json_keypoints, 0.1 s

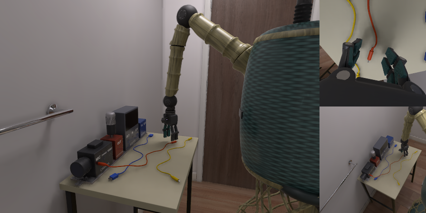R 542 -424 54, -2 -2 -100, 77 -63 -1, 64. Base. Camera 311 733 495, 25 -95 -20, -97 -26 0
{"arm": {"points": [545.3, -421.8, 173.7, 509.8, -397.4, 54.1, 574.9, -450.6, 53.5]}, "base": [0.0, 0.0, 0.000]}

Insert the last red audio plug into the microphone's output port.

{"arm": {"points": [543.4, -423.6, 167.6, 521.1, -410.8, 47.7, 559.9, -442.5, 47.6]}, "base": [0.2, 0.0, 0.000]}
